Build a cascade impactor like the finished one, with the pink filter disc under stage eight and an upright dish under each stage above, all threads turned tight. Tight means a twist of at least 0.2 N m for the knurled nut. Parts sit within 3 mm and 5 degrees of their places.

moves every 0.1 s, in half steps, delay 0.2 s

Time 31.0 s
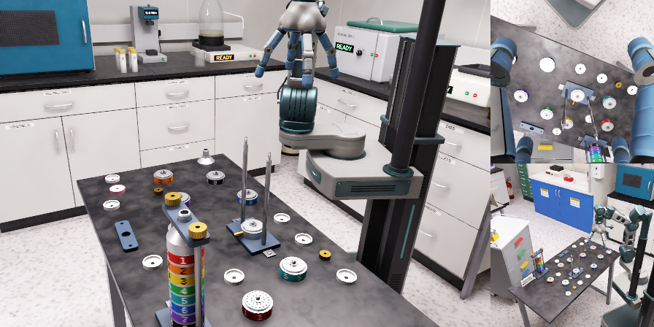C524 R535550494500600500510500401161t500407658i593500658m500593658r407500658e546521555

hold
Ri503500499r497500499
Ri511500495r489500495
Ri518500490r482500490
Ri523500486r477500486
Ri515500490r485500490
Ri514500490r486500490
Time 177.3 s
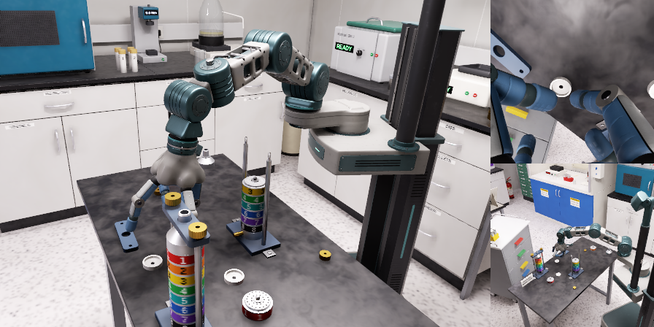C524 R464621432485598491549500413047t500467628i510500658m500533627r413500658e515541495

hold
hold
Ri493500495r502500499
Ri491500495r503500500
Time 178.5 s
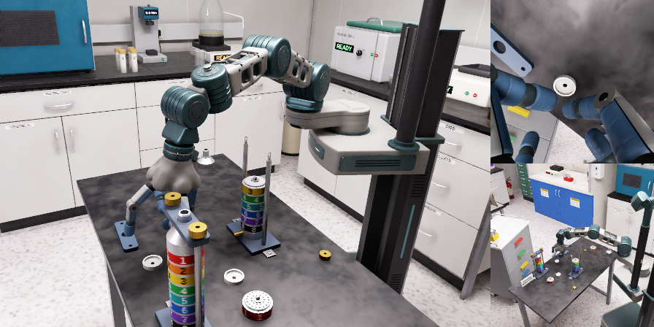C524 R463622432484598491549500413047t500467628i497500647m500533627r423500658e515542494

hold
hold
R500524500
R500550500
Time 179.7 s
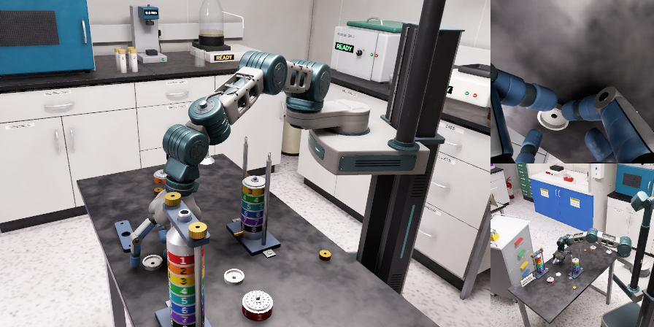C524 R463642432484598491549500413047t500467628i496500646m500533627r427500658e513551492

hold
hold
Rr507500501
hold
Rr508500501
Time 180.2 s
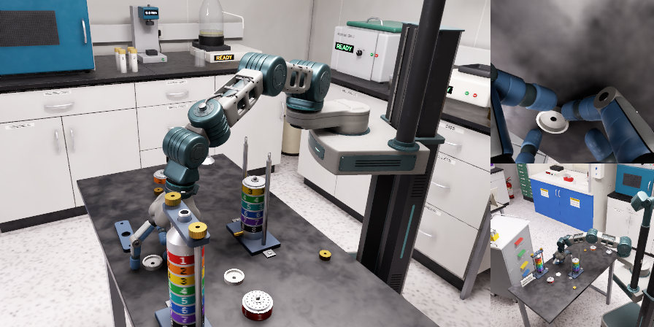C524 R463643432484598491549500413047t500467628i496500646m500533627r428500658e513552492

Rr508500500
Rr508500500
Rr508500500
Rr508500500
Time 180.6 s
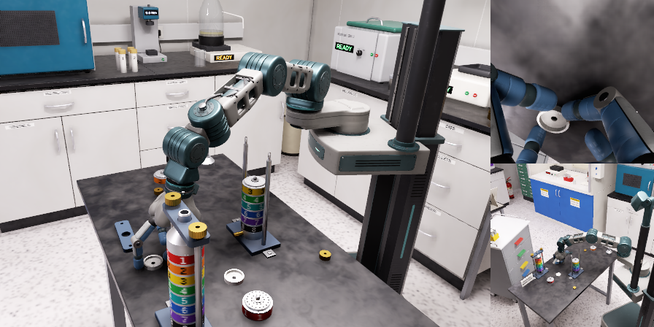C524 R463643432484598491549500413047t500467628i496500646m500533627r438500659e513552492

Rr508500500
Ri499500500
Ri497500500r507500500
hold
hold
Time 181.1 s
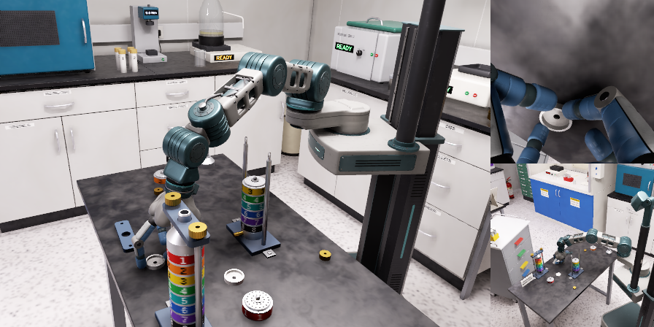C524 R463642432484598491549500413047t500467628i497500648m500533627r442500659e513552492

R500500500i496500498
R500498500
R500492500
R500486500
R501472502
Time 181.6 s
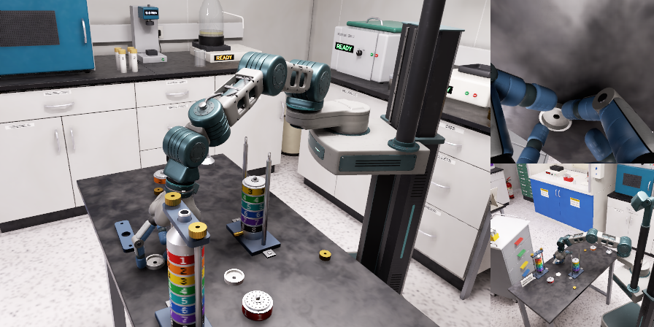C524 R463642432484598491549500413047t500467628i497500648m500533627r442500659e513551492

R505460503
R515442508
R528428515500500497500
R546418524503500495500
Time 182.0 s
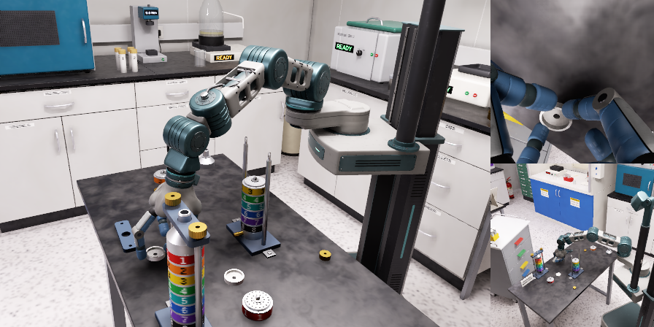C524 R465633433484598491549500413047t500467628i497500649m500533627r442500659e515545494

R560418531505500493500e528436539
R567420533505498493500
R568422537505498493500
R569422536505500491500
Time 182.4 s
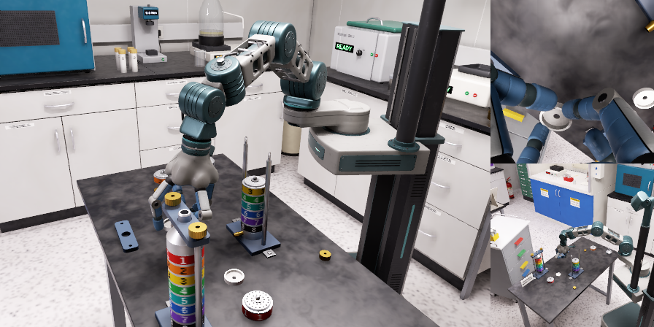C524 R476616438487599493549500413047t500467628i497500649m500533627r442500659e521531502

R569422536505500491500
R569422536506500492500
R571424537506500492500
R572424536506500492500
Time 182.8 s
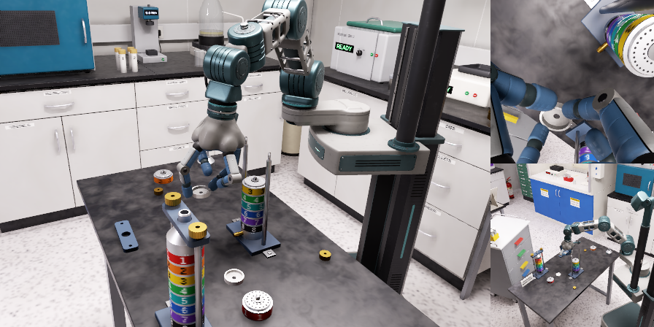C524 R491600446492600495550500413047t500467628i497500649m500533627r442500659e528518512

R569426536505500493500
R566438536503500495500
R564456532
R557494528500500503500
